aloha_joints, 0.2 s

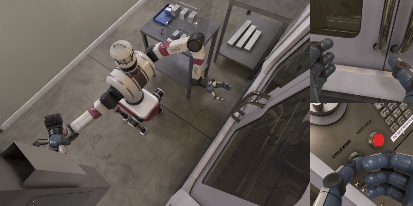R joints 155 107 127 120 69 80 -32, 398 -626 1310, 89 -45 1, -36 -73 -58, 0, tips 0 0 146, 23 11 108, 0 11 109, -23 11 108. L joints 152 22 2 120 -10 82 77, 747 334 892, 99 11 -3, 11 -99 0, 85, tips 0 52 145, 23 -51 147, 0 -51 147, -23 -50 147. Torso joints 70. Camera 840 -355 2054, -36 25 -90, 77 63 -13
[2.659, 0.384, 0.039, 2.091, -0.174, 1.428, 1.336, 0.67, 0.000, 0.052, 0.145, 0.023, -0.051, 0.147, 0.000, -0.051, 0.147, -0.023, -0.050, 0.147, 2.709, 1.870, 2.216, 2.086, 1.213, 1.404, -0.565, 0.00, 0.000, 0.000, 0.146, 0.023, 0.011, 0.108, 0.000, 0.011, 0.109, -0.023, 0.011, 0.108, 0.070]

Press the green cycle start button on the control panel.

[2.660, 0.384, 0.039, 2.092, -0.174, 1.428, 1.336, 0.68, 0.000, 0.052, 0.145, 0.023, -0.050, 0.147, 0.000, -0.050, 0.147, -0.023, -0.050, 0.147, 2.739, 1.903, 2.257, 2.095, 1.263, 1.446, -0.603, 0.00, 0.000, -0.005, 0.147, 0.023, 0.011, 0.109, 0.000, 0.011, 0.109, -0.023, 0.011, 0.109, 0.070]
